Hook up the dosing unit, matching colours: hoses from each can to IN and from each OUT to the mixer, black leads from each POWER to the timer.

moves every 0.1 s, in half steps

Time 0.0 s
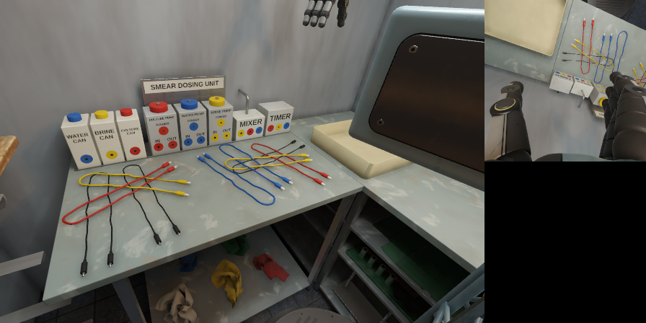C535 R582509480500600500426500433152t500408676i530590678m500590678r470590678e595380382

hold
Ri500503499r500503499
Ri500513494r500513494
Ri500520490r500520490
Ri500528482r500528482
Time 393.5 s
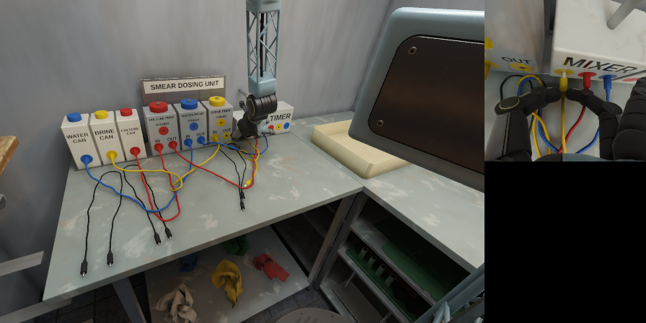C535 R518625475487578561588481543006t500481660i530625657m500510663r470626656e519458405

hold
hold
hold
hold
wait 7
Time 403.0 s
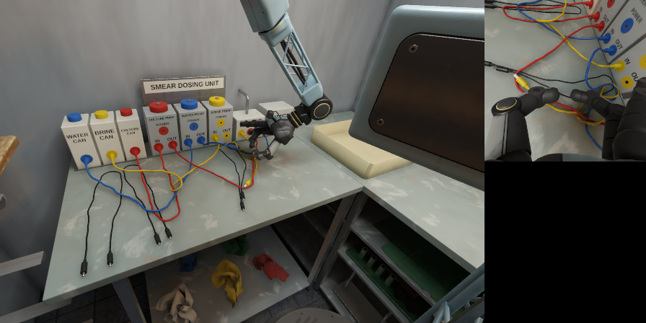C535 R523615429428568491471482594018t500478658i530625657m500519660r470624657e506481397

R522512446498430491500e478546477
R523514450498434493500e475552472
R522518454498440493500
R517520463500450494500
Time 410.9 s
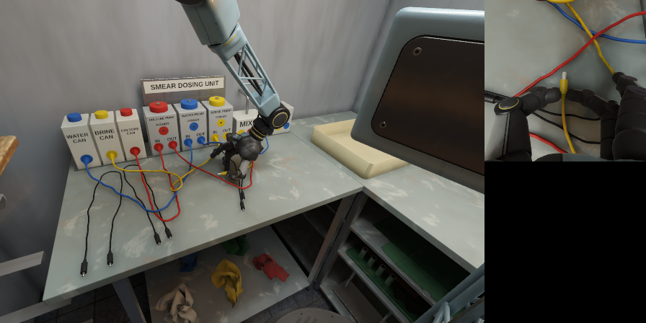C535 R500633418448585493464486592007t500481658i530594676m500511660r470600674e482487369

R503522503
R501520502
hold
R501518502484502497500
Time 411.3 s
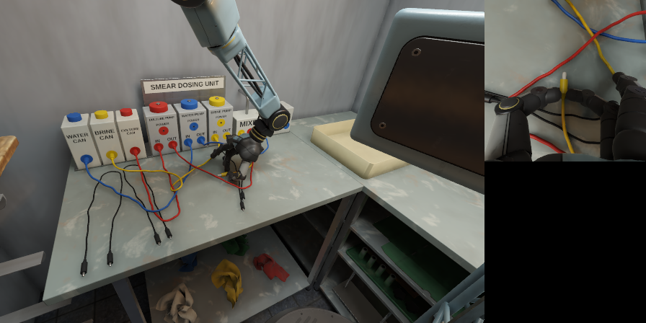C535 R500634418448585494464484592007t500481659i530594676m500511661r470600673e482487369

hold
hold
R501512502489502503500m500485491r500496502
R499508502493502508500t500507496i500508496m500490494r500502499
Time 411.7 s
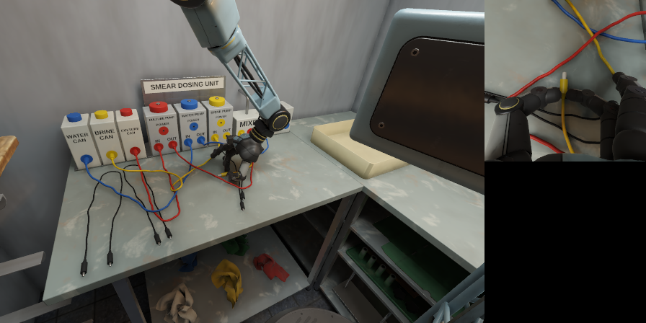C535 R500634418447585496465482592007t500481659i530594676m500511661r470599674e482488369

R500508500492502506500t500501498i500520489m500500497r500510495
R500510500491500504500t500497499i500524486m500507499r500517490
R502510499488498507500i500521486m500509499r500515491
R506510500485498508500t500496500i500513490m500509501r500511492
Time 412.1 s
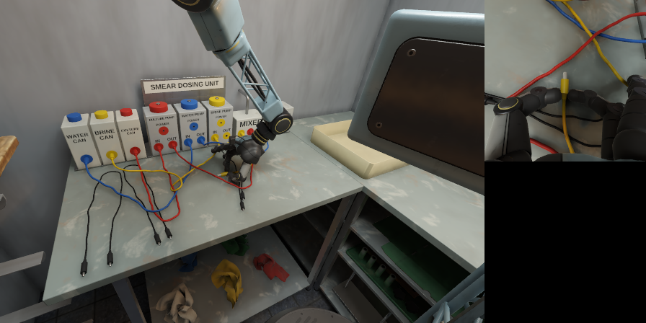C535 R500635418442581493466484593012t500481657i530617663m500516659r470613666e485489373

R506510500488498507500t500495501i500508494m500504500r500511492
R504512499t500495502m500501500r500512490
Rt500495503m500499500r500512489
Rr500506494
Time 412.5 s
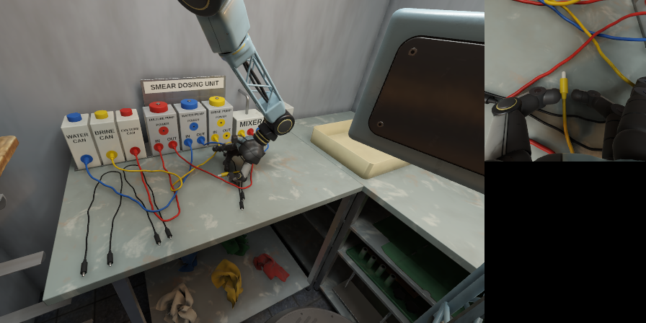C535 R500636418440579488466488593016t500480655i530624658m500520660r470627655e488491377

Rt500494505r500499501
Ri500502498r500496504
Rt500497504i500501498m500499500
R503508497t500502503m500495500
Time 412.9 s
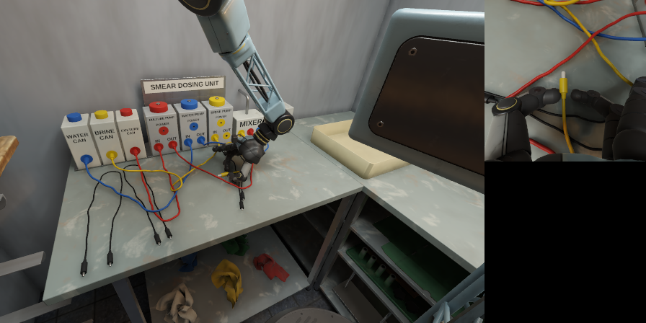C535 R500636418440579488466488593016t500480656i530623659m500519660r470628654e488491377

hold
Rt500502502m500495500
Rt500502502m500495500
Rm500495500
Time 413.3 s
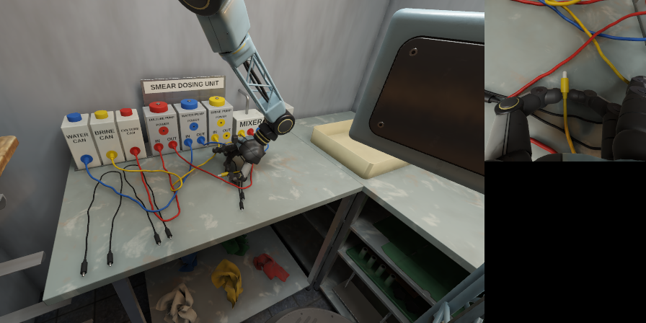C535 R500635418440579488466488593009t500482656i530620661m500514660r470627655e488490377

Rt500499501i500505496m500498499r500497502
Rt500501500i500502498m500495497r500495505
Ri500499501r500492507
Ri500496503m500496498r500493506
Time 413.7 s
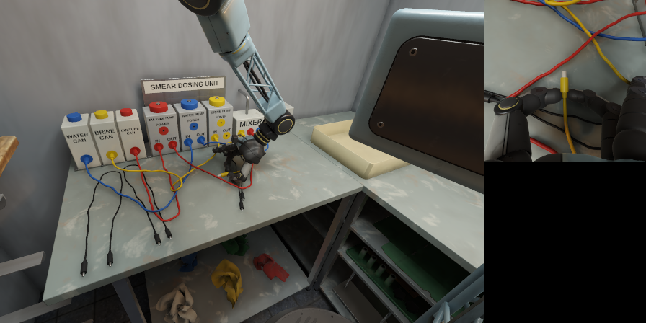C535 R500635418440579488466488593008t500482656i530619662m500513660r470626656e488490377

Ri500496503r500493506
Rr500493506
Ri500495504r500493506
R501506498t500503499m500494497
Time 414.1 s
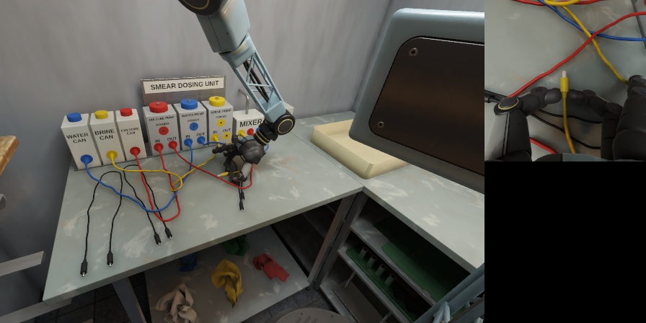C535 R500635418440579489466487593008t500482656i530616665m500513660r470624657e488490377

R501490498t500508497i500497502m500487493r500493506e495496494
R501472498t500513494i500499501m500479487r500493506e493482494
R502456501498502501500t500515492i500498501m500477485r500492506e498466501
R502450509499508504500t500512493i500498501m500481488r500492506e499460504
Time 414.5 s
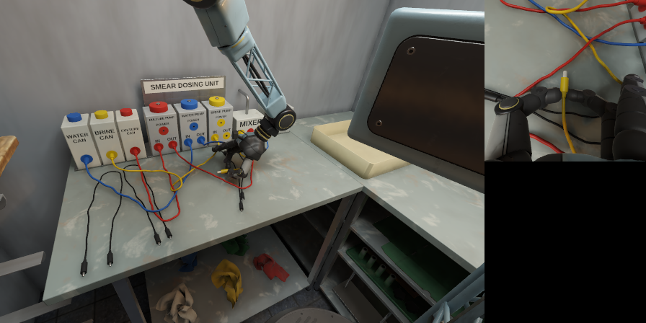C535 R500630418440579489467488594007t500482658i530610669m500513660r470617663e487486376

R503460524500520506500t500509495i500497502m500485492r500492506
R502472536500532508500t500508496m500488494r500492505
R504480545500546508500r500492505
R504482549502554507500r500492505e511466518
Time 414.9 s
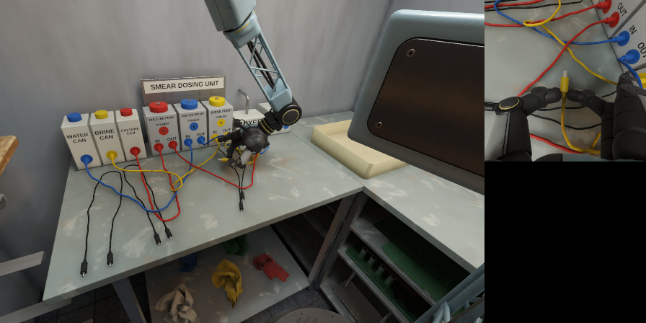C535 R501623426435576504490487599007t500482658i530604673m500512660r470607670e490478380

R503484547503558505500t500509495m500487492r500492505e505466506
R501484548503560503500t500511495m500484491r500494503e499462498
R502488551502560499500t500512493m500482489r500497501e491460487
R501492552504560495500t500514492i500503498m500480487r500499500
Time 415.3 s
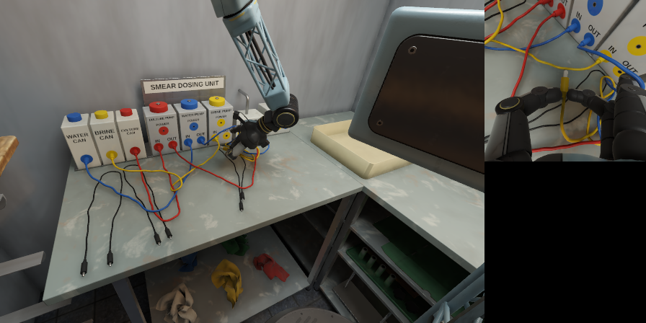C535 R501619437441574533534485593007t500482659i530604673m500512660r470599675e490470380

R501498552502560494500t500515491m500477486r500497501
R500500556500560494500t500517490m500475484r500496502e483470474
R503504561498560491500r500496502
R503510559496558491500t500517489m500475483
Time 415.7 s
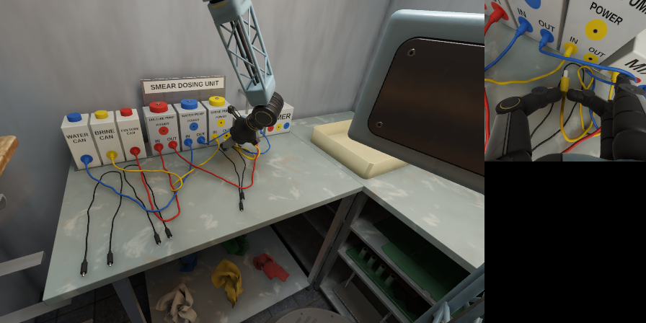C535 R502620448461576552566484573006t500482659i530601675m500512661r470597676e488464377

R504514557496552491500t500518489m500474483
R506516552498544493500
R507510533499530496500
R507504519499516498500e491510489
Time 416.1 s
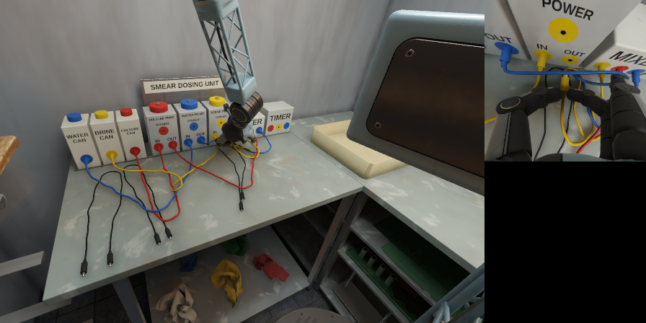C535 R502623460486579559587482546006t500483660i530592679m500512661r470595676e486464375

Re495508494
hold
hold
R511498505
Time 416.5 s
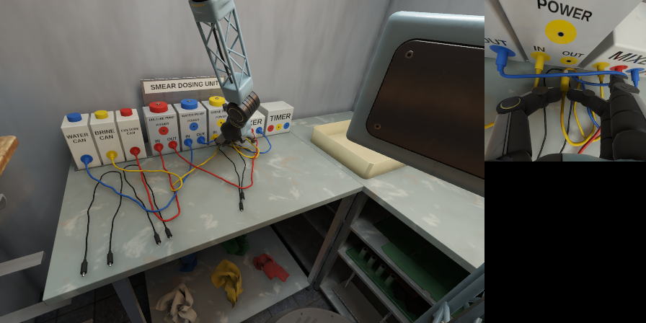C535 R502624460488580559588481544006t500483660i530591680m500512661r470595676e485465373

R511498505500502500500t500521486i500517490m500470478
R510498509t500526481m500463469
R506498514t500527480m500462468
R506498514m500461467
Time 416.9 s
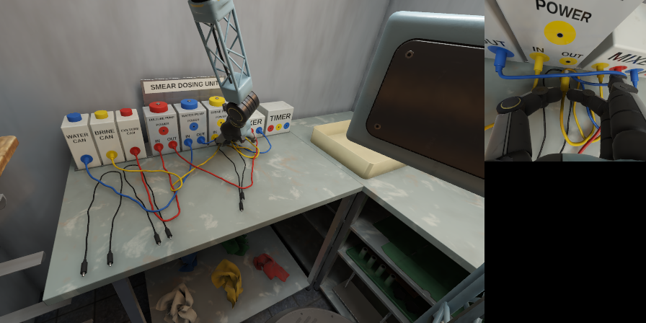C535 R502624461488580559588480543006t500483660i530591680m500512661r470595676e485466373

R507498512t500528479i500517490
hold
Rt500529478
hold
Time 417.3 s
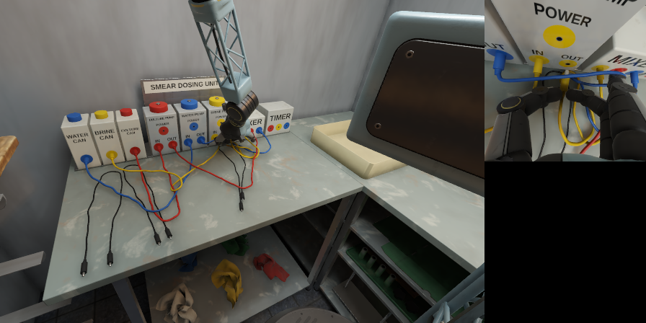C535 R501624462488580560588480543005t500482661i530590680m500511661r470595676e485466373

R508498507
Rt500529477i500510495r500508496
Rr500522486
Ri500510495r500522486
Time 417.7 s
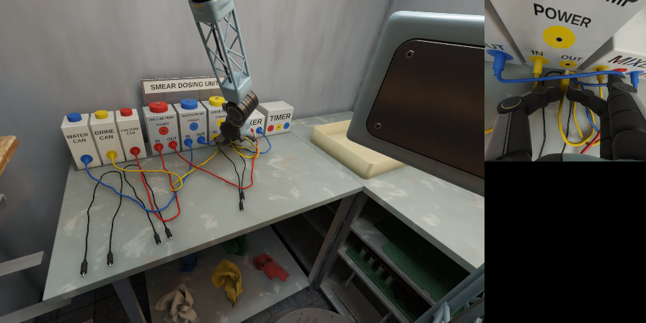C535 R501624462488579560588480543005t500483661i530588681m500511661r470599675e485466373

Rr500522485
Rr500514490
Rr500509493
hold
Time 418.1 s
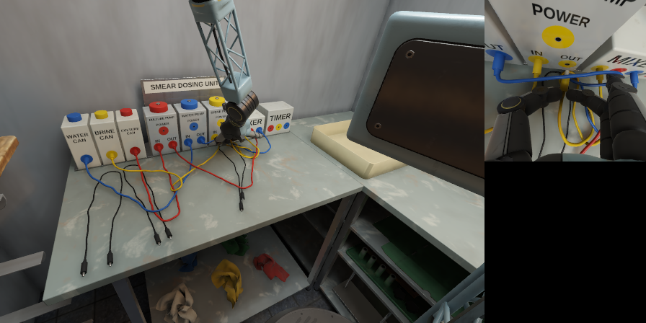C535 R501624462488579560588481543005t500483661i530586682m500511661r470625656e485466373

hold
hold
hold
R505498491503494503500
R503498476505486504500
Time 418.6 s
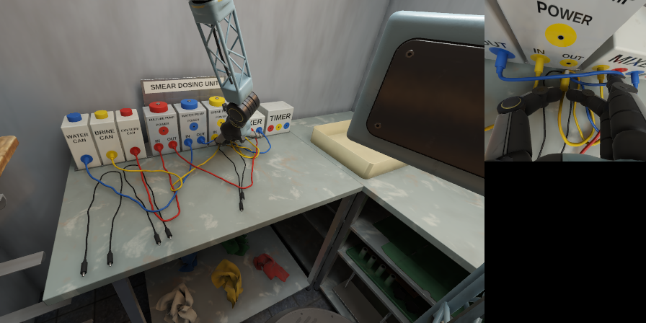C535 R501624460486579560587481545005t500483661i530588681m500511661r470626656e485466373

R501498461503476505500
R498496451503466505500
R497496445503454505500e509504513
R495496438500446506500e511510518
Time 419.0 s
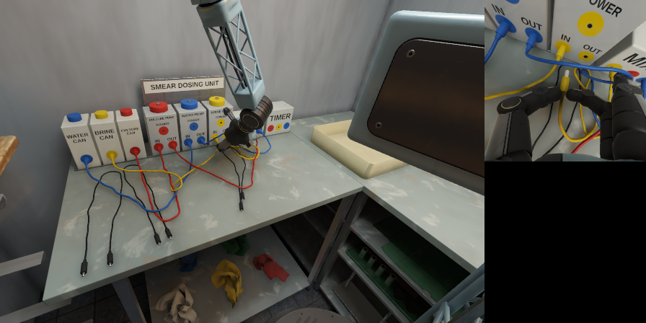C535 R501623452471577557575481563005t500483661i530597677m500511661r470626656e485466373

R497498439498442506500e513514520
R498498441497442503500e515520521
R499500446497446503500e511516518
R499500454497454503500e510518515
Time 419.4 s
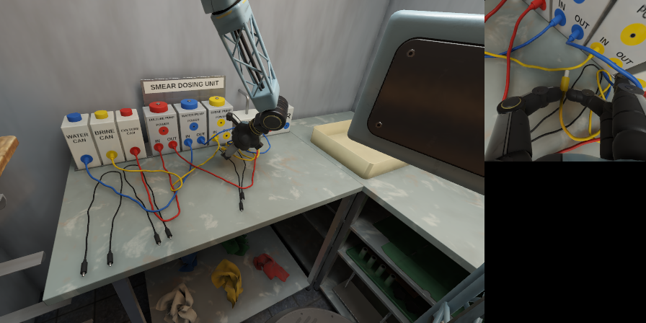C535 R500623438449577538541483589005t500483661i530599676m500511661r470626656e487469376

R501500469497468503500
R501500484498482501500
R500500492
hold
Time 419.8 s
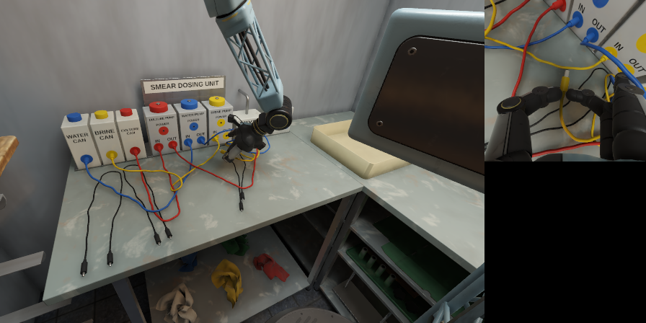C535 R499623435444577531531484594005t500483661i530599676m500511661r470626656e488471378

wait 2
Ri500509494
Ri500506496
Ri500495502
Ri500496502
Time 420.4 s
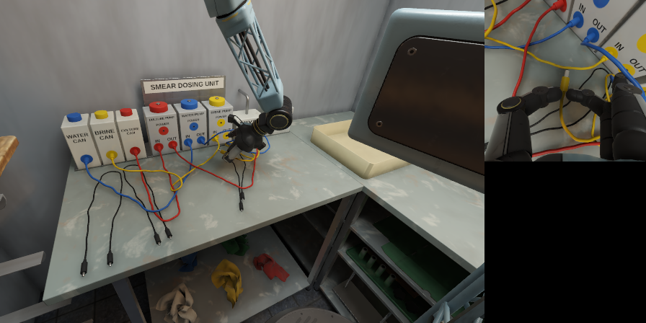C535 R499623435444577531531484594005t500483661i530595678m500511661r470626656e488471378

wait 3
Ri500504498
hold
hold
R498502487500492500500
R498504472501486498500
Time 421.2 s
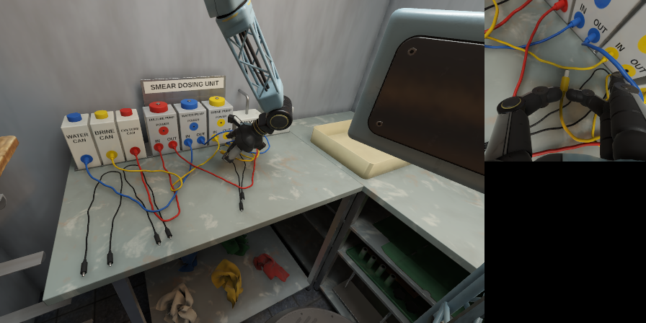C535 R499623434443577530529484594005t500483661i530593679m500511661r470626656e488472378

R499508462499480498500
R499510460499472498500e494522492
R502518463497464497500e495534494
R506524466497460497500e499542498
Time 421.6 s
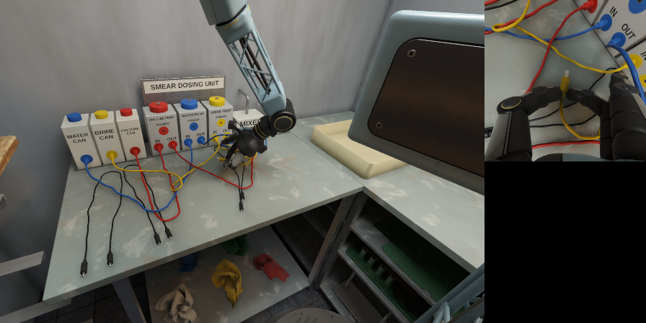C535 R499626425440578517509485598005t500483661i530593679m500511661r470626655e486476376

R508530473496460499500e505544506
R508532481498466499500e507546506
R507530490498476499500
R504524495498484499500
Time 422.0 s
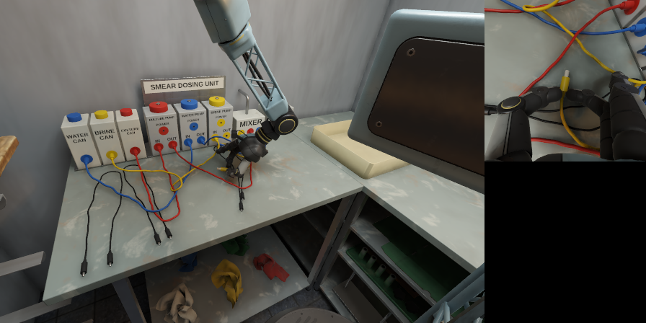C535 R501631421439579502485486598005t500483661i530593679m500511661r470626655e487485377

R502520499
R502516501500498500500
hold
R500510500i500502499
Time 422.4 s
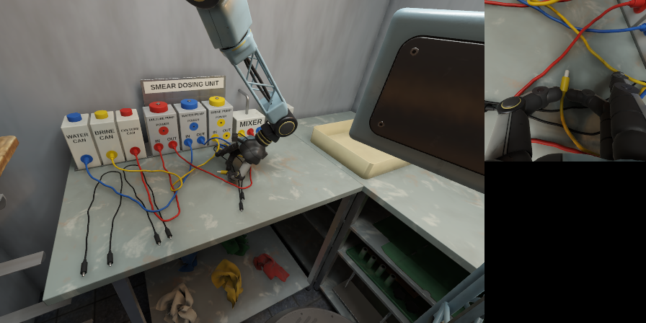C535 R501634420439579498480487597005t500483661i530593679m500512661r470626655e488488378

hold
hold
R500508500t500503496i500529480m500499498r500498502
R502506501t500499496m500506499
R502504501t500496495i500527481m500510498r500498502
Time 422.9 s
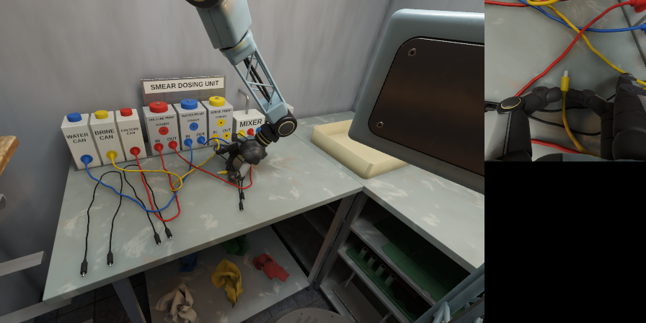C535 R501635420439579498480487597007t500483659i530609670m500513661r470625657e488488377

R500498500t500494497i500518485m500510498r500498501
R501488496i500513488m500505500
R501480490t500498501i500507493m500501501
R505476476m500498501r500501499e489486486
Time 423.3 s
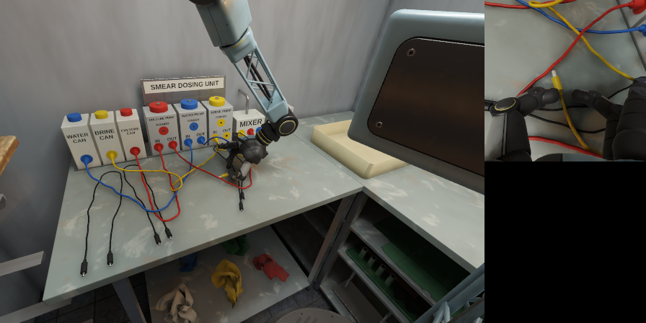C535 R501633419439579499481487597020t500478656i530623659m500521660r470623658e488486377

R509476461i500502498r500502499
R512476445502498501500t500500501
R516476438e482484476
R517468442504500501500e484482477
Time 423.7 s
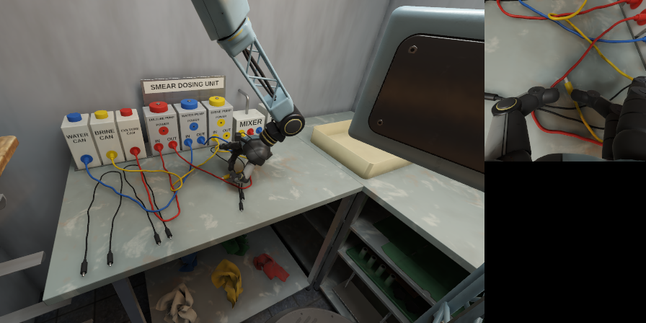C535 R504627408439579499480486597018t500478658i530621660m500520660r470625657e484482372

R513458456506502502500e485470479
R512452472506504502500e487466482
R508454486506504502500
R504470495506502502500
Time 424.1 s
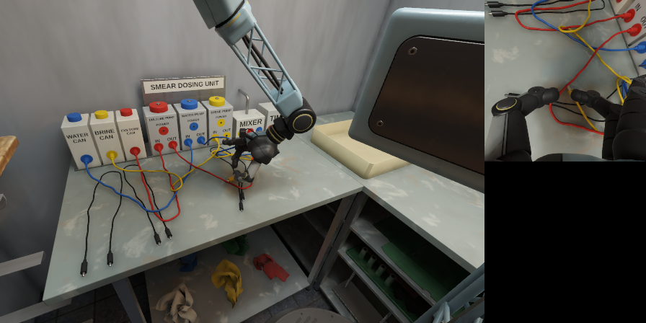C535 R506618401438578505483481597018t500478658i530621660m500520660r470625657e481475368

R502484499
hold
hold
hold
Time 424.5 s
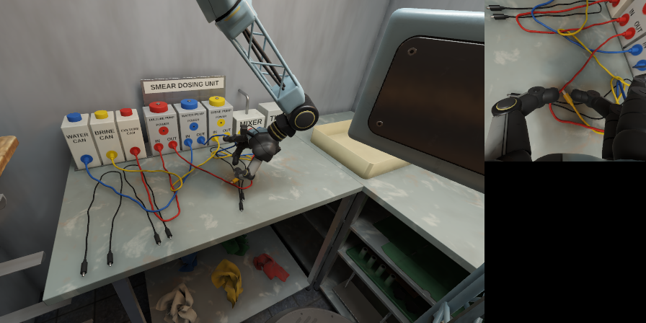C535 R507616401438578506483479596018t500478658i530621660m500520660r470625657e481473368

hold
R503504490494500498500
R506506481486500498500
R506508473482500497500
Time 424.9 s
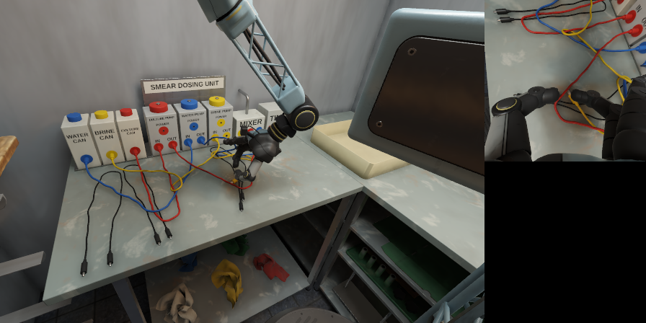C535 R507617398439579501483486598018t500478658i530621660m500520660r470625657e481473369

R509510469480500496500
R510508465482500497500e500506506
R513504464486498498500e500508500
R511502468492498498500e496506499
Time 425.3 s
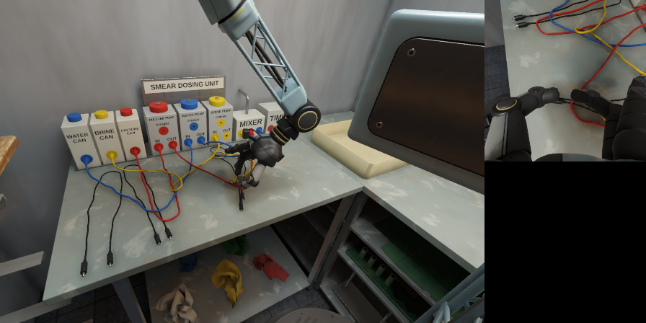C535 R510618391440580491483498598018t500478658i530621660m500520660r470625657e482474370

R509500476494500498500e499502498
R504500485
R502500492
hold
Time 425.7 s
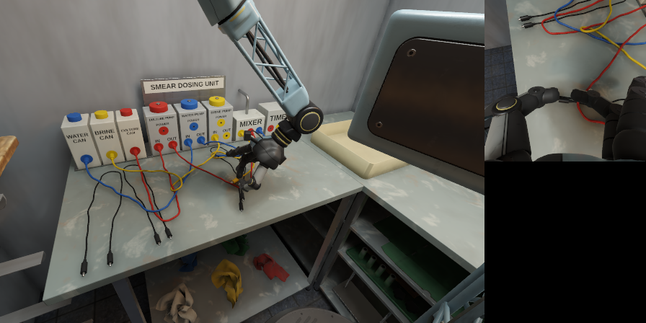C535 R511618388441580490483500599018t500478658i530621660m500520660r470625657e482474369

hold
hold
R502498513505484504500
R506494529509466505500
R507494542512456508500e503526505
